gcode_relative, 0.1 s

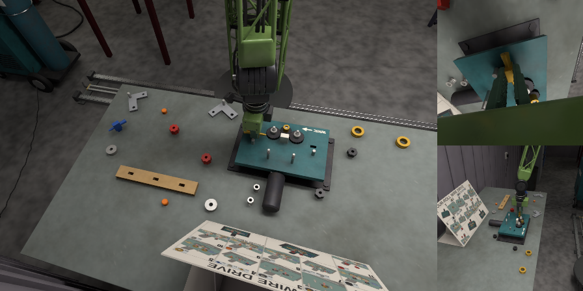R 756 227 914, 0 0 -100, -100 -7 0, 13. Base. Camera 1240 361 1648, -48 -26 -84, -34 94 -10

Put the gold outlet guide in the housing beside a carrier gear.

G91 G1 X0.0 Y0.0 Z0.0 A0.0 B0.0 C0.0 S23.2
